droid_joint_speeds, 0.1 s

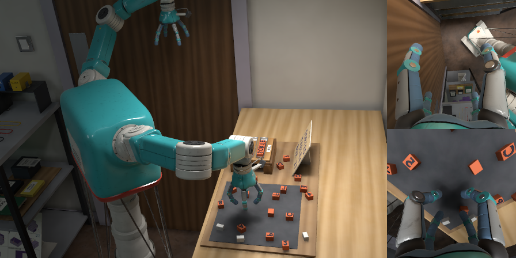R joints 97 104 -112 130 -89 66 -17, 315 -433 77, 1 -3 -100, -54 -84 2, 51, tips 0 -32 123, 32 0 123, 0 32 123, -32 0 123. L joints 126 72 -88 85 -56 111 -47, 419 301 419, 0 0 -100, 0 -100 0, 126, tips 0 73 123, 73 0 123, 0 -73 123, -73 0 123. Torso joints 444. Base. Camera -295 -1533 1092, 33 80 -50, 89 -44 -11

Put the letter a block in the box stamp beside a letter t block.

[-0.26, 0.54, -0.12, -0.02, -0.13, -0.39, -0.31, 0.60, 0.000, 0.000, 0.000, 0.000, 0.000, 0.000, 0.000, 0.000, 0.000, 0.000, 0.000, 0.000, 0.00, 0.00, 0.00, 0.00, 0.00, 0.00, 0.00, 0.00, 0.000, 0.000, 0.000, 0.000, 0.000, 0.000, 0.000, 0.000, 0.000, 0.000, 0.000, 0.000, 0.000, 0.000, 0.000, 0.00]
